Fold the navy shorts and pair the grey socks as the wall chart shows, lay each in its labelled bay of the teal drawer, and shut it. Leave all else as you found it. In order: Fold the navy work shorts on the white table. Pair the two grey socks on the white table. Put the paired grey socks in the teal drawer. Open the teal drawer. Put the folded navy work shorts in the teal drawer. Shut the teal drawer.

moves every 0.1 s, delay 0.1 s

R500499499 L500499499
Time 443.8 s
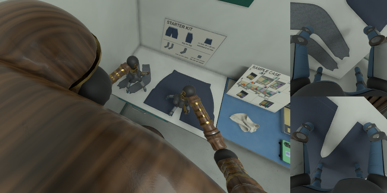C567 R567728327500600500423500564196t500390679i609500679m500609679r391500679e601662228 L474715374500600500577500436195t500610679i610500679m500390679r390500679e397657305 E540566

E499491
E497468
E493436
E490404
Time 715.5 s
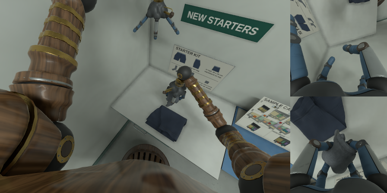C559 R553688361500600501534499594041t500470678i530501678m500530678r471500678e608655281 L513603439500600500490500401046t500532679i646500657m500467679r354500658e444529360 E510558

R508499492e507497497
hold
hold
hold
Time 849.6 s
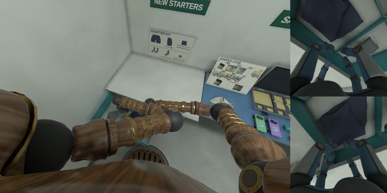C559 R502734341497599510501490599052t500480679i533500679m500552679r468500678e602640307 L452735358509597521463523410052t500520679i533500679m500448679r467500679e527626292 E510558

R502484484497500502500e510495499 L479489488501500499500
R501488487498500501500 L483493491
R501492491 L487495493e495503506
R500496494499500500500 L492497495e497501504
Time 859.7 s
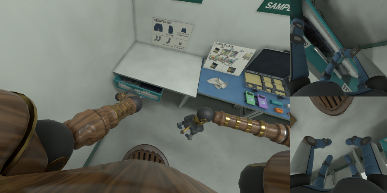C558 R575707304500600500521500598070t500455679i545500679m500544679r455500678e661604255 L463772422542573554486564424000t500513679i632500669m502500670r369500669e477646326 E510558

L511497522
L510497520
L509497518
L508497516
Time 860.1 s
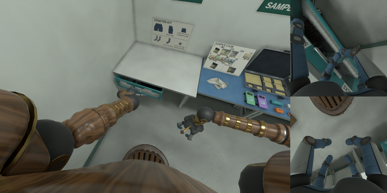C558 R575707304500600500521500598070t500455679i545500679m500544679r455500678e661604255 L466772430541573554486564424000t500513679i632500669m501500670r369500669e473645328 E510558

L508497514
L507497511
L505497508
hold
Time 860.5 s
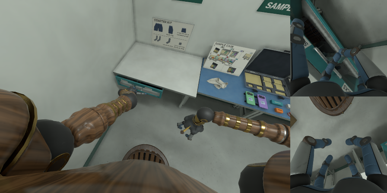C558 R575707304500600500521500598070t500455679i545500679m500544679r455500678e661604255 L468772433541573554486564424000t500513679i632500669m501500670r369500669e470645330 E510558

hold
hold
hold
hold
hold
hold
hold
hold
hold
hold
Lt500497499
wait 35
R499502499
R499506499e500505502 L504496504e503499506
R499509500e500510502 Le509502506
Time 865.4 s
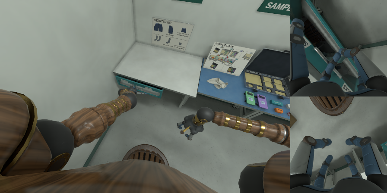C558 R575708304500600500521500598070t500455679i545500679m500544679r455500678e661604255 L468772434541573554486564424000t500513679i632500669m502500670r369500669e469645330 E510558

R499512500e500514501 Le513505505
R499515499e500516501 Le514506505
R499517499e500518501 Le514507504
R499517499e500518501 Le513508504
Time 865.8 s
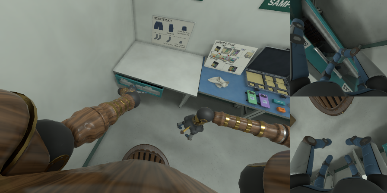C559 R575708304500600500521500598070t500455679i545500679m500544679r455500678e661604255 L468766434541573554486564424000t500513679i632500669m501500670r369500669e476641330 E510558

R499517499e500518501 Le512508505
R499516500e500517501 Le511507505
R499513500e500514501 L503497505e508506505
R499510499e500510501 Le504504504
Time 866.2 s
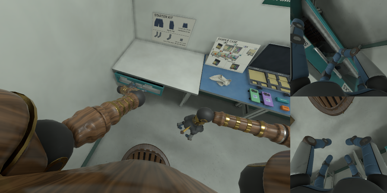C559 R575707304500600500521500598070t500455679i545500679m500544679r455500678e661604255 L468758434541573554486564424000t500513679i632500669m501500670r369500669e483638330 E510558

R499506499e500507501 Le501502504
Re500503501
hold
R499500499
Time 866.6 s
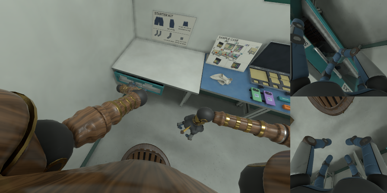C559 R575707304500600500521500598070t500455679i545500679m500544679r455500678e661604255 L468754434541573554486564424000t500513679i632500669m501500670r369500669e485636330 E510558

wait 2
R499500500
hold
L505497506
L505497508
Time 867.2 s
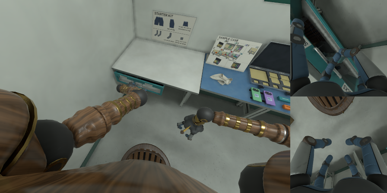C559 R575707304500600500521500598070t500455679i545500679m500544679r455500678e661604255 L468754434541573554486564424000t500513679i632500669m501500670r369500669e485636330 E510558

L506497510
L506497511
L506497511
L506497510
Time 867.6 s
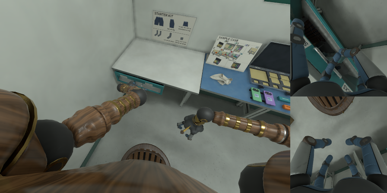C558 R575707304500600500521500598070t500455679i545500679m500544679r455500678e661604255 L469754436541573554486564424000t500513679i632500669m501500670r369500669e484636331 E510558

L506497510
L506497510
L506497510
L506497510
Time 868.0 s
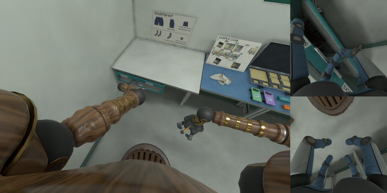C558 R575707304500600500521500598070t500455679i545500679m500544679r455500678e661604255 L470754438541573554486564424000t500513679i632500669m501500670r369500669e483636332 E510558

L506497510
L505497509
L505497509
L506497510
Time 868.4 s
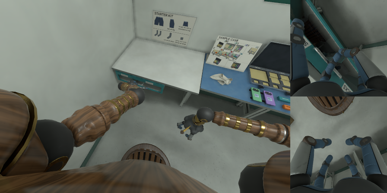C559 R575707304500600500521500598070t500455679i545500679m500544679r455500678e661604255 L471754440541573554486564424000t500513679i632500669m501500670r369500669e482636333 E510558

L506497510
L506497510
L506497510
L506497510
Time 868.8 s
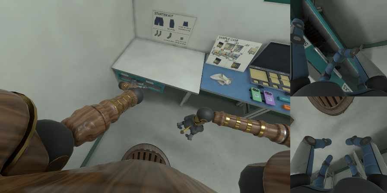C558 R575707304500600500521500598070t500455679i545500679m500544679r455500678e661604255 L472754443541573554486564424000t500513679i632500669m501500670r369500669e480636334 E510558

L505497509
L505497509
L506497509e490496509
L506497510e489496509
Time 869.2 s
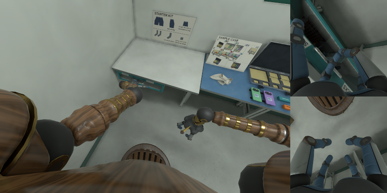C559 R575707304500600500521500598070t500455679i545500679m500544679r455500678e661604255 L473754445541573554486564424000t500513679i632500669m501500670r369500669e478636335 E510558

L506497510e490497508
L506497510
L506497509
L506497509
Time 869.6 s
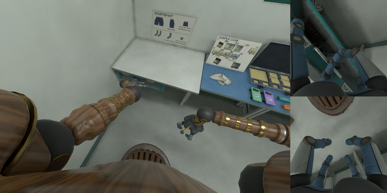C558 R575707304500600500521500598070t500455679i545500679m500544679r455500678e661604255 L474754447541573554486564424000t500513679i632500669m501500670r369500669e476635336 E510558

L505497509
L506497509
L506497509
L506497510
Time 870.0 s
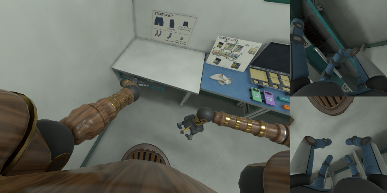C558 R575707304500600500521500598070t500455679i545500679m500544679r455500678e661604255 L474754449541573554486564424000t500513679i632500669m501500669r369500669e475635337 E510558

L506497511
L507498511
L499500499500500500500m498484508
hold
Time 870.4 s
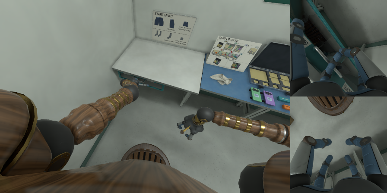C558 R575707304500600500521500598070t500455679i545500679m500544679r455500678e661604256 L475754451541572556486565425000t500515680i632500669m502503668r369500669e473635338 E510558

hold
hold
L502498502
hold
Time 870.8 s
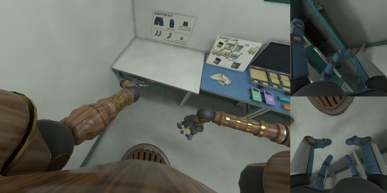C559 R575707304500600500521500598070t500455679i545500679m500544679r455500678e660604255 L474754449541572556487565426000t500513679i632500669m502499669r369500669e474636336 E510558

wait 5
Lm498489507
Lt500497499
hold
Lm498489506
hold
hold
L500498498t500500499i500500499m498487506r499500499
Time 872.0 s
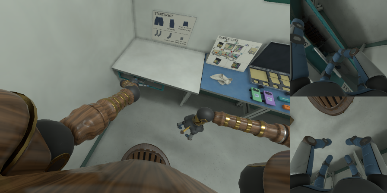C559 R575707304500600500521500598070t500455679i545500679m500544679r455500678e661604255 L474754449541572555486565425000t500512679i632500669m502499670r369500669e474636336 E510558

L498498494498500500500t500513502i505500496m498474509r494500496
L495497488t500529502i512500491m499459508r488500492
L494495483498501500500t500533500i513500490m499463505r487500490
L492494479498501500500t500523498i509500493m500463504e513496496
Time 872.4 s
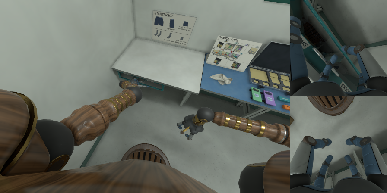C559 R575707304500600499521501598070t500455679i545500679m500544679r455500678e661604255 L472754445541573554486564424036t500533681i640500663m500478675r359500662e477635335 E510558

L491495476497501500500t500510498m500472503e514496496
L489495473t500502499m500491501r497500497e515498493
L489494473498501500500t500499500m500502500r497500497
L489493474497501501500t500498500m500506500r497500497
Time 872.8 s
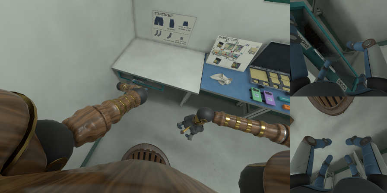C559 R575707304500600499521501598070t500455679i545500679m500544679r455500678e660604255 L468752436541575552485562423082t500548679i646500657m500447679r359500662e485634332 E510558

L489493474m500505500r497500497
L489491475498501501500r497500497e513497493
L488490476498501502500t500499500r497500497e512495495
L489488477498501502500m500501500
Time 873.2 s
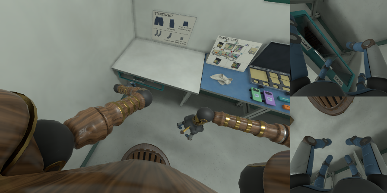C559 R575707304500600499521500598070t500455679i545500679m500544679r455500678e660604255 L463748423540577549483559421073t500547679i646500658m500453678r362500665e492634327 E510558

L489487477497501501500t500499500r495500496
L489485477497501501500t500499500m500502500r494500495
L489484478498501501500e511495496
L489483478498500501500r495500496e510494497
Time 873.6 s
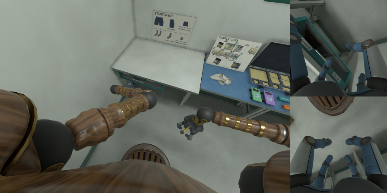C559 R575707304500600499521501598070t500455679i545500679m500544679r455500678e660604255 L458743413539580546481555419071t500545679i646500658m500455678r361500663e498632324 E510558

L489483478498501501500r495500496e510495496
L488481479498501501500r495500496e509495496
L489481480498501501500r496500496e508495497
L491482483498501501500
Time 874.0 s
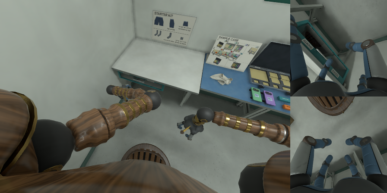C559 R575707304500600499521500598070t500455679i545500679m500544679r455500678e660604255 L454734404537582543479553418070t500545679i646500658m500456678r356500660e503629322 E510558

L492485486498501501500r497500497
L493489490r497500497
L495492493499500500500
L497496496
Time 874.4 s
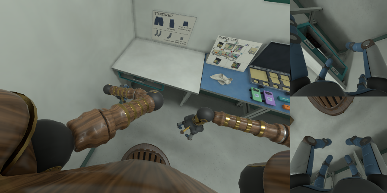C559 R575707304500600500521500598070t500455679i545500679m500544679r455500678e660604255 L451729398536583541478551417070t500545679i646500658m500456678r358500661e506628320 E510558

Lr497500497
hold
Lr497500497
Lr497500497
Lr497500497
L499499499r494500495
L498499499
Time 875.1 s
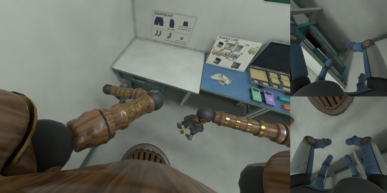C559 R575707304500600500521500598070t500455679i545500679m500544679r455500678e660604255 L450728398536584541478550417070t500545679i646500658m500456678r361500663e507628320 E510558

Lr495500496
Lr497500497
hold
hold
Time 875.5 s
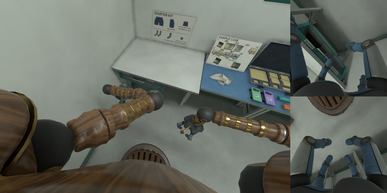C559 R575707304500600500521500598070t500455679i545500679m500544679r455500678e660604255 L450728398536584541478550417070t500545679i646500658m500456678r355500659e506628320 E510558

hold
hold
hold
hold
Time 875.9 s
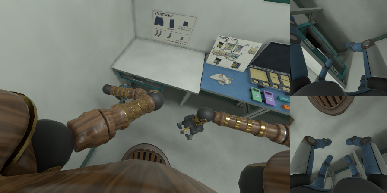C559 R575707304500600500521500598070t500455679i545500679m500544679r455500678e660604255 L450728398536584541478550417070t500545679i646500658m500456678r354500657e506628320 E510558

hold
hold
hold
hold
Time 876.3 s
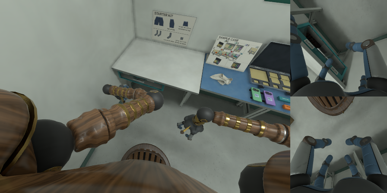C559 R575707304500600500521500598070t500455679i545500679m500544679r455500678e660604255 L450728398536584541478550417070t500545679i646500658m500456678r354500657e506628320 E510558

done
